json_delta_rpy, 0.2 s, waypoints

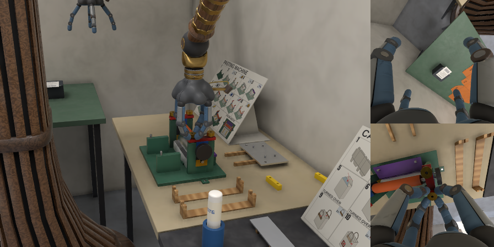R 422 -293 158, 0 0 -100, -84 -55 0, 23, tips 0 -22 179, 22 -1 179, 1 20 180, -21 0 179. L 204 661 382, 0 0 -100, 0 -100 0, 195, tips 0 110 179, 110 0 179, 0 -110 179, -110 0 179. Base. Camera 52 -1338 605, 29 89 -35, 95 -31 2

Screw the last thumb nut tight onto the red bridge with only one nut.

{"right": {"position": {"x": 0.4, "y": 0.1, "z": -0.4}, "rotation": {"roll": 0.0, "pitch": -0.5, "yaw": -41.4}, "grip": 0.03, "thumb": {"thumb_x": 0.0, "thumb_y": 10.0, "thumb_z": -5.5}, "index": {"index_x": -15.9, "index_y": 1.7, "index_z": -8.2}, "middle": {"middle_x": -1.1, "middle_y": -15.5, "middle_z": -9.5}, "ring": {"ring_x": 14.6, "ring_y": -0.2, "ring_z": -8.8}}, "left": {"position": {"x": -0.5, "y": -0.6, "z": 0.3}, "rotation": {"roll": 0.1, "pitch": -0.1, "yaw": 0.0}}, "base": {"forward": -0.1, "left": -0.3, "turn_left": 0.0}}
